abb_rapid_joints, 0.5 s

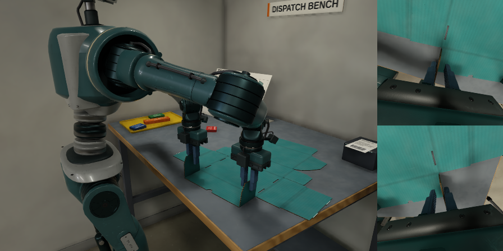R joints 70 73 -99 114 73 -66 32, 356 -336 61, -1 2 -100, 21 -98 -3, 21. L joints 66 -1 -99 96 65 -83 112, 302 -97 61, 1 -3 -100, 21 -98 3, 21. Torso joints 480. Base. Camera -159 -906 519, 46 83 -33, 87 -49 -3
T_ROB_R: MoveAbsJ [69.8,73.0,-99.3,113.6,73.5,-66.0,31.9], vmax, fine, tool0;
T_ROB_R: g_MoveTo 21.1;
T_ROB_L: MoveAbsJ [66.2,-0.8,-99.2,95.7,64.6,-82.9,112.0], vmax, fine, tool0;
T_ROB_L: g_MoveTo 21.0;
Set_torso [479.7];
Set_base [0.0,0.0,0.0];

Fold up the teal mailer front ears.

T_ROB_R: MoveAbsJ [69.7,72.8,-99.5,113.9,71.6,-66.5,33.1], vmax, fine, tool0;
T_ROB_R: g_MoveTo 0.0;
T_ROB_L: MoveAbsJ [66.4,-1.3,-99.2,94.9,65.7,-84.0,111.7], vmax, fine, tool0;
T_ROB_L: g_MoveTo 0.0;
Set_base [0.1,-0.1,0.0];
